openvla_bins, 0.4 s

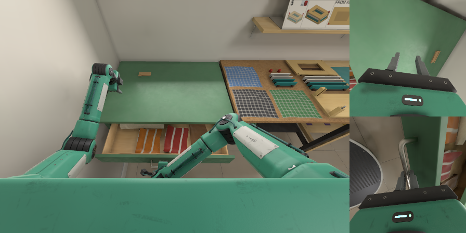R -59 294 781, 1 7 100, 1 -100 7, 12. L -345 -181 849, 1 18 98, 1 -98 18, 45. Base. Head 0 55. Camera 1503, 0 -57 -82

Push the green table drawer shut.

128 110 140 143 128 128 21 128 128 128 128 128 128 104 128 128 128 128 128
